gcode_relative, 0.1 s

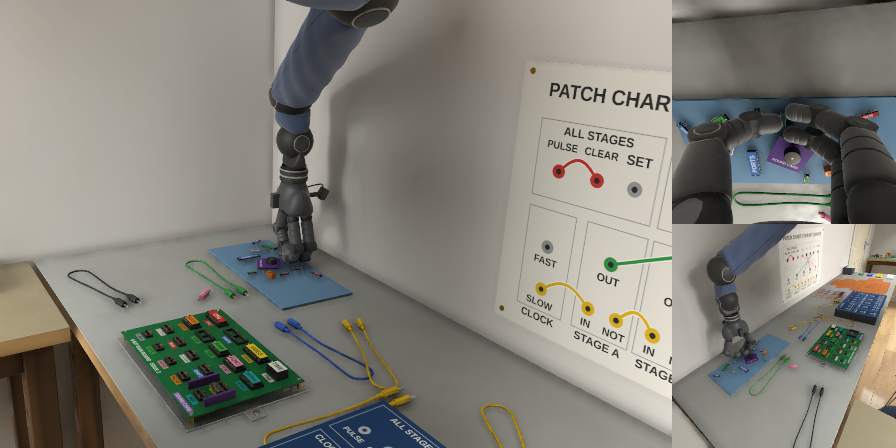R 930 -294 14, 3 2 -100, -77 -64 -4, 1, tips 0 -13 159, 15 10 160, -15 10 160. Camera -346 -635 507, 94 18 -30, 20 -98 4

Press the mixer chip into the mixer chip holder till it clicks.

G91 G1 X-4.7 Y-0.1 Z4.7 A0.0 B0.0 C-0.8 S0.0
